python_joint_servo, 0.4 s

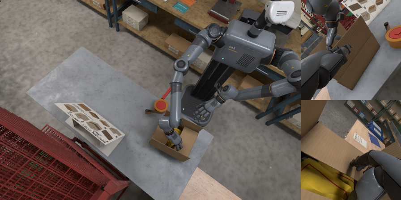R joints 66 33 -66 45 109 -56 -65, 711 -150 109, 6 -3 -100, 28 96 -1, 96, tips 18 -9 122, 29 106 124, 6 107 124, -18 107 121. L joints 120 34 -138 128 14 -41 139, 445 -40 182, 6 -3 -100, -88 47 -7, 28, tips 58 -103 74, 33 -143 96, 6 -153 102, -22 -145 97. Torso joints 739. Base. Camera 1035 -256 1299, -40 -12 -91, -42 90 7
right.servo_j([1.157, 0.577, -1.144, 0.780, 1.904, -0.974, -1.136])
right.gripper.move(0.096)
right.move_thumb(0.018, -0.009, 0.122)
right.move_index(0.029, 0.106, 0.124)
right.move_middle(0.006, 0.107, 0.124)
right.move_ring(-0.018, 0.107, 0.121)
left.servo_j([2.095, 0.591, -2.408, 2.234, 0.237, -0.708, 2.420])
left.gripper.move(0.028)
left.move_thumb(0.058, -0.103, 0.074)
left.move_index(0.033, -0.143, 0.096)
left.move_middle(0.006, -0.153, 0.102)
left.move_ring(-0.022, -0.145, 0.097)
torso.move(0.739)
base.move(0.000, 0.000, 0.000)

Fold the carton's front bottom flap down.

right.servo_j([1.155, 0.571, -1.143, 0.769, 1.905, -0.976, -1.142])
right.move_thumb(0.019, -0.008, 0.123)
right.move_middle(0.006, 0.105, 0.125)
left.servo_j([2.024, 0.551, -2.349, 2.212, 0.319, -0.797, 2.394])
left.move_thumb(0.057, -0.103, 0.074)
left.move_index(0.033, -0.142, 0.096)
left.move_middle(0.006, -0.152, 0.102)
